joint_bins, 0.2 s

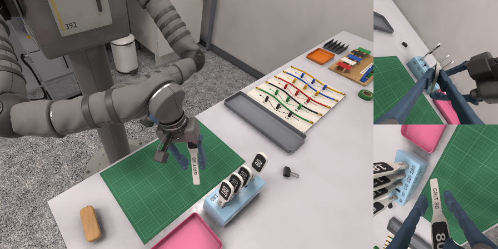R joints 68 13 -67 79 89 -100 -41, 643 20 108, 26 22 -94, -72 -60 -34, 38. L joints 48 15 -86 107 15 -138 -1, 575 54 154, 94 32 -9, 30 -71 64, 7. Camera 873 -235 650, -49 46 -74, 65 76 5

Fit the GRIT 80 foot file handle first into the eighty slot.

128 128 128 128 128 128 128 78 128 129 128 129 128 129 128 0
